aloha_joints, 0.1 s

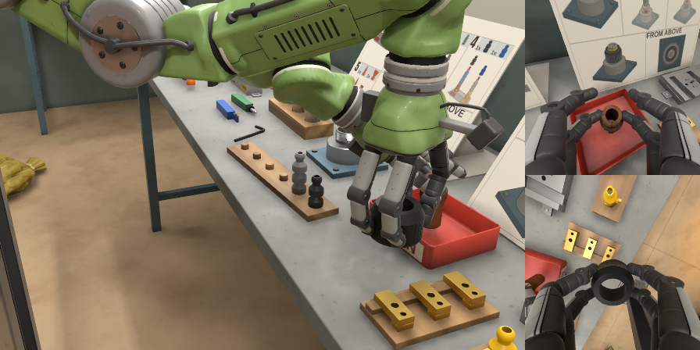R joints 38 -24 76 59 124 143 -121, 382 -438 148, -1 0 -100, -89 -45 0, 38, tips 19 -26 145, 18 27 146, -18 28 146, -18 -27 146. L joints -55 15 38 32 124 49 -48, 559 -288 112, 77 -30 -57, -36 -93 0, 42, tips 18 29 146, 18 -29 147, -18 -21 147, -18 20 146. Torso joints 832. Base. Camera 63 -880 456, 31 84 -43, 94 -35 0
[-0.964, 0.255, 0.655, 0.564, 2.167, 0.864, -0.835, 0.33, 0.018, 0.029, 0.146, 0.018, -0.029, 0.147, -0.018, -0.021, 0.147, -0.018, 0.020, 0.146, 0.671, -0.422, 1.326, 1.021, 2.158, 2.496, -2.116, 0.30, 0.019, -0.026, 0.145, 0.018, 0.027, 0.146, -0.018, 0.028, 0.146, -0.018, -0.027, 0.146, 0.832, 0.000, 0.000, 0.000]

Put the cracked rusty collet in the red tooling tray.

[-0.961, 0.276, 0.605, 0.551, 2.155, 0.818, -0.789, 0.33, 0.018, 0.029, 0.146, 0.018, -0.029, 0.147, -0.018, -0.004, 0.140, -0.018, 0.003, 0.140, 0.672, -0.422, 1.328, 1.020, 2.157, 2.498, -2.119, 0.18, 0.018, 0.004, 0.132, 0.022, -0.017, 0.122, -0.014, -0.017, 0.122, -0.014, 0.017, 0.123, 0.833, 0.000, 0.000, 0.000]
